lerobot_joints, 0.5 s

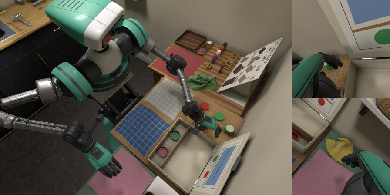R joints 53 117 -45 143 78 -48 45, 374 -326 202, -1 0 -100, 100 0 -1, 96, tips 15 -12 123, 21 106 124, 4 106 125, -13 107 122, -28 104 102. L joints 67 18 -58 81 19 -91 81, 641 84 103, 9 -9 -99, -84 -55 -2, 91, tips 15 8 124, 24 -97 126, 7 -99 125, -10 -40 66, -21 -38 59. Torso joints 232. Base. Camera 632 -310 926, -39 38 -84, 76 64 -7
{"right_j1.pos": 53.4, "right_j2.pos": 116.6, "right_j3.pos": -45.0, "right_j4.pos": 143.4, "right_j5.pos": 78.4, "right_j6.pos": -48.3, "right_j7.pos": 44.8, "right_grip.pos": 100, "right_thumb_x.pos": 15.0, "right_thumb_y.pos": -12.1, "right_thumb_z.pos": 123.1, "right_index_x.pos": 21.1, "right_index_y.pos": 105.7, "right_index_z.pos": 124.2, "right_middle_x.pos": 4.0, "right_middle_y.pos": 106.4, "right_middle_z.pos": 125.3, "right_ring_x.pos": -12.5, "right_ring_y.pos": 106.8, "right_ring_z.pos": 121.6, "right_little_x.pos": -28.2, "right_little_y.pos": 104.4, "right_little_z.pos": 102.2, "left_j1.pos": 66.8, "left_j2.pos": 18.2, "left_j3.pos": -58.5, "left_j4.pos": 80.6, "left_j5.pos": 19.4, "left_j6.pos": -90.6, "left_j7.pos": 80.9, "left_grip.pos": 95, "left_thumb_x.pos": 15.2, "left_thumb_y.pos": 8.1, "left_thumb_z.pos": 124.1, "left_index_x.pos": 23.6, "left_index_y.pos": -97.0, "left_index_z.pos": 125.5, "left_middle_x.pos": 6.6, "left_middle_y.pos": -99.5, "left_middle_z.pos": 125.2, "left_ring_x.pos": -10.1, "left_ring_y.pos": -40.2, "left_ring_z.pos": 65.6, "left_little_x.pos": -20.9, "left_little_y.pos": -38.4, "left_little_z.pos": 58.5, "t1.pos": 231.5, "forward.pos": 0.0, "left.pos": 0.0, "turn_left.pos": 0.0}

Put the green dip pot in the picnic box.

{"right_j1.pos": 53.3, "right_j2.pos": 116.6, "right_j3.pos": -45.0, "right_j4.pos": 143.3, "right_j5.pos": 78.4, "right_j6.pos": -48.3, "right_j7.pos": 44.8, "right_grip.pos": 100, "right_thumb_x.pos": 14.9, "right_thumb_y.pos": -12.0, "right_thumb_z.pos": 123.1, "right_index_x.pos": 21.1, "right_index_y.pos": 105.6, "right_index_z.pos": 124.3, "right_middle_x.pos": 3.9, "right_middle_y.pos": 106.3, "right_middle_z.pos": 125.3, "right_ring_x.pos": -12.6, "right_ring_y.pos": 106.7, "right_ring_z.pos": 121.6, "right_little_x.pos": -28.2, "right_little_y.pos": 104.3, "right_little_z.pos": 102.2, "left_j1.pos": 70.3, "left_j2.pos": 17.8, "left_j3.pos": -53.7, "left_j4.pos": 61.3, "left_j5.pos": 16.1, "left_j6.pos": -86.0, "left_j7.pos": 93.2, "left_grip.pos": 96, "left_thumb_x.pos": 14.6, "left_thumb_y.pos": 6.7, "left_thumb_z.pos": 124.4, "left_index_x.pos": 23.5, "left_index_y.pos": -100.5, "left_index_z.pos": 125.6, "left_middle_x.pos": 6.6, "left_middle_y.pos": -100.3, "left_middle_z.pos": 125.1, "left_ring_x.pos": -10.1, "left_ring_y.pos": -40.3, "left_ring_z.pos": 65.8, "left_little_x.pos": -20.9, "left_little_y.pos": -39.2, "left_little_z.pos": 59.3, "t1.pos": 231.5, "forward.pos": 0.0, "left.pos": 0.0, "turn_left.pos": 0.0}
